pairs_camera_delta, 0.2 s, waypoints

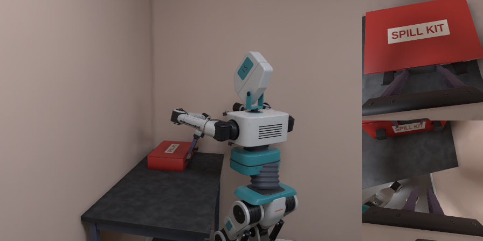R 348 156 1825, -12 93 35, 56 -23 80, 29. L 72 213 1915, -38 89 26, 21 -18 96, 96. Base. Camera 669, 0 -98 -19

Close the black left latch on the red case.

R: position x=+1 y=+0 z=+0 rotation rx=+0.2 ry=+0.0 rz=+0.7 | L: position x=+2 y=-4 z=-1 rotation rx=+0.3 ry=+0.0 rz=+0.2 | base forward=+0 left=+0 turn_left=+0.0
